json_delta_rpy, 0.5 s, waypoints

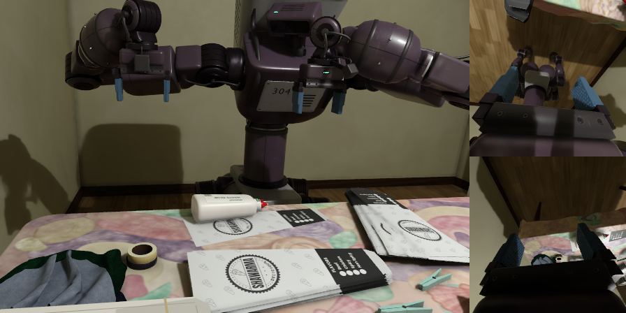R 435 -439 217, 0 0 -100, 0 100 0, 94. L 495 -23 204, 0 0 -100, 0 -100 0, 94. Camera 1293 -405 313, -94 21 -27, 21 98 5

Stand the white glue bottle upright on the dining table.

{"right": {"position": {"x": 42.3, "y": 45.2, "z": -17.4}, "rotation": {"roll": -0.8, "pitch": -0.8, "yaw": -11.1}, "grip": 0.89}, "left": {"position": {"x": 0.3, "y": -0.1, "z": 0.4}, "rotation": {"roll": -4.5, "pitch": -0.8, "yaw": 5.1}, "grip": 0.40}}
